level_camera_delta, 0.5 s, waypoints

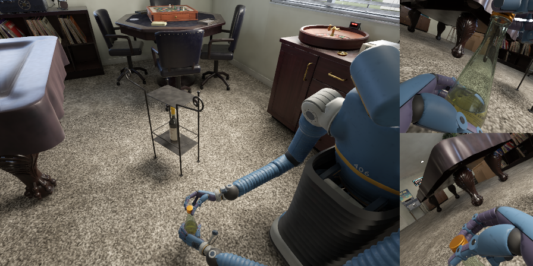R -42 986 660, -64 21 -74, -76 -7 64, 29, tips 14 23 145, 23 67 143, 7 66 144, -9 36 58. L -33 1161 676, -6 41 91, 99 11 2, 73, tips 14 -2 147, 23 -89 143, 6 -91 144, -11 -95 138. Camera 1270, 0 60 80, 100 0 0

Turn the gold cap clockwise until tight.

R499501500500520500485t505540494i497475490m498474486r500499500 L500500501500498500485t503466501i498529495m500517497r501507500
